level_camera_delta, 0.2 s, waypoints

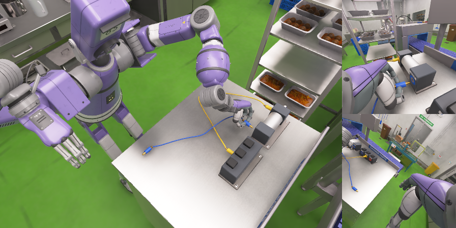R -284 535 293, 0 100 0, 79 0 -62, 96, tips 15 -12 123, 21 106 124, 4 106 125, -13 107 122. L 267 768 498, 32 88 -34, -74 0 -68, 2, tips 18 -33 107, 18 -57 108, 7 -45 63, -10 -43 56. Base. Camera 1847, -3 81 58, 100 3 0

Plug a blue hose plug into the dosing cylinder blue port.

R500500500 L506500495500491500498t500496498i501507496m500500500r500500500 B500500500
